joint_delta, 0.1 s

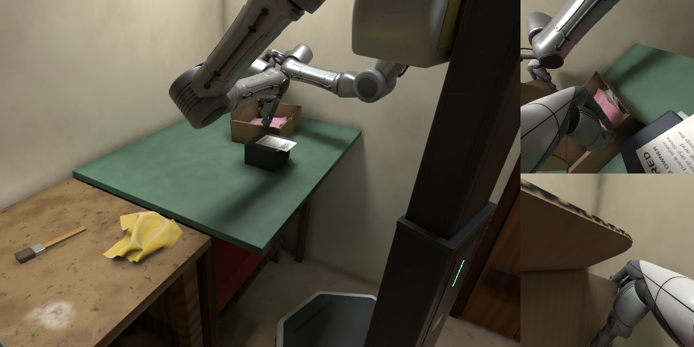R joints 25 2 0 69 -28 -24 63, 811 -252 991, 63 23 -74, 74 -48 47, 57, tips 9 -10 133, 31 80 140, 7 47 79, -11 44 71. L joints 35 25 -69 100 27 -52 8, 535 -45 892, 14 5 -99, -37 93 -1, 0, tips 17 -40 134, 17 -60 135, 7 -48 74, -11 -45 65. Torso joints 915. Base. Camera -305 725 1350, 65 -58 -50, -65 -76 3

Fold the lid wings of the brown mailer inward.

R500497502497495503501493t500500500i497485498m500500501r500500500 L500499499496502503498500t504487496i502513495m500500499r500500500
